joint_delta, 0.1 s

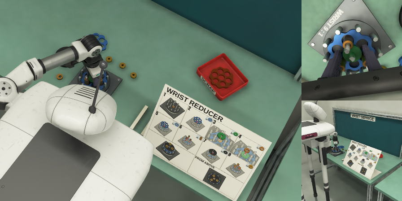R joints -103 106 88 128 75 82 6, 538 224 62, 0 0 -100, 51 86 0, 47. Torso joints 594. Base. Camera -302 -385 1791, 44 18 -88, 50 -86 7

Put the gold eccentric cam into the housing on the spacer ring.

R498504492498492504502507 B500500500
